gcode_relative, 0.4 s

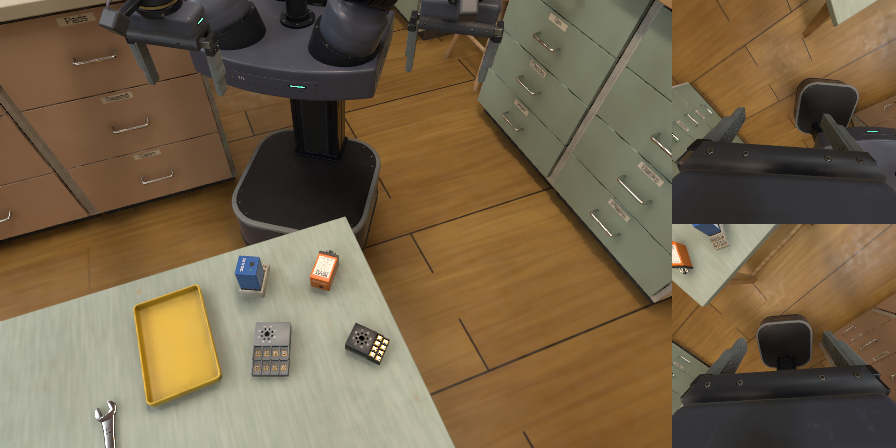R 444 -28 247, 0 0 -100, 0 -100 0, 110. L 301 375 239, 0 0 -100, 0 -100 0, 110. Camera 951 354 669, -56 -15 -82, -25 97 -1

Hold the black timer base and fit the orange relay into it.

T1 G91 G1 X5.9 Y4.9 Z-2.4 A2.1 B-0.3 C0.5 S70.0
T2 G91 G1 X13.2 Y-6.0 Z-3.6 A0.0 B0.0 C0.0 S70.0
